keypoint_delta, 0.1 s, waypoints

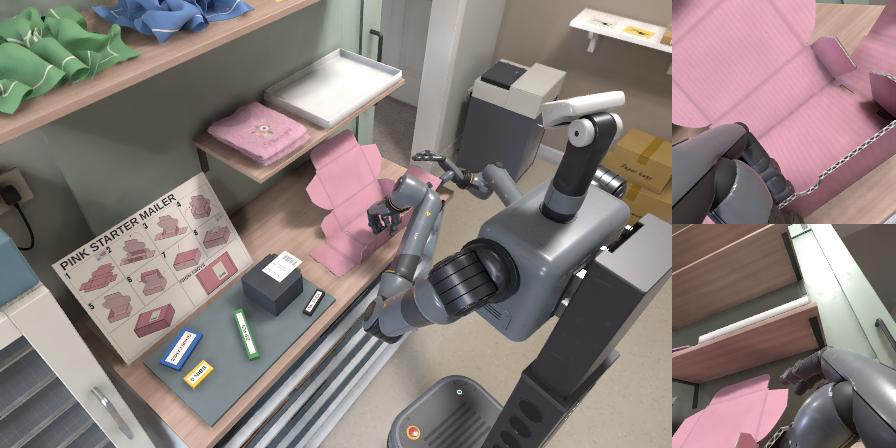R 287 994 1228, -94 15 -29, -30 -76 57, 94, tips 17 -9 123, 29 102 125, 6 102 125, -18 104 121. L 155 1038 1020, 12 99 -12, 72 -17 -68, 0, tips 16 -24 123, 23 -36 119, 6 -39 120, -13 -47 121. Base. Camera 1933, 0 71 71, 100 0 0

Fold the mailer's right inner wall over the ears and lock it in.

R517512489463469541517448510t500501501i500500500m500500500r500499500 L501505501502500500502501501t504477494i499509494m500500500r500500500
